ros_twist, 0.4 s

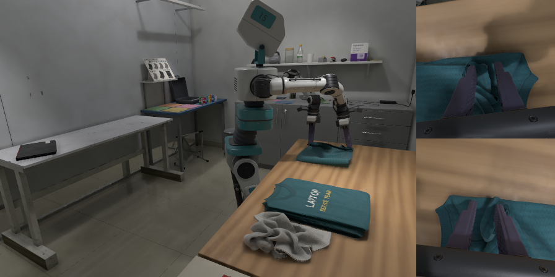R 592 -64 50, 23 -13 -97, -50 -87 0, 30. L 408 46 48, -1 0 -100, 50 87 0, 30. Base. Camera -211 -1558 554, -2 96 -28, 100 1 -4

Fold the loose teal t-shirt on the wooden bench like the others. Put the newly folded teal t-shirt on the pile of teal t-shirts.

right_twist: {linear: {x: -0.011, y: -0.021, z: 0.090}, angular: {x: 0.02, y: 0.02, z: 0.00}}
right_gripper: {position: 0.047}
left_twist: {linear: {x: -0.012, y: -0.019, z: 0.088}, angular: {x: 0.00, y: 0.00, z: 0.00}}
left_gripper: {position: 0.046}
cmd_vel: {linear: {x: 0.000, y: 0.000}, angular: {z: 0.000}}
